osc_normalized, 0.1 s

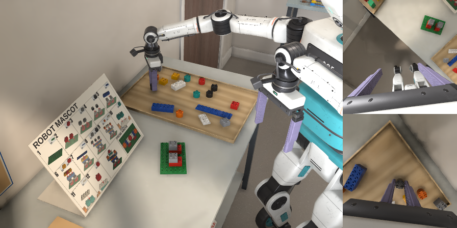R 461 -653 28, 0 0 -100, -16 -99 0, 30. L 368 60 277, 0 0 -100, 0 -100 0, 128. Base. Camera 977 673 1001, -32 -71 -63, -91 42 0

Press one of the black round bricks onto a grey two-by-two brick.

[0.001, 0.019, 0.097, -0.004, 0.000, -0.011, 1.00, 0.000, 0.000, 0.000, 0.000, 0.000, 0.000, -1.00, 0.000, 0.000, 0.000]
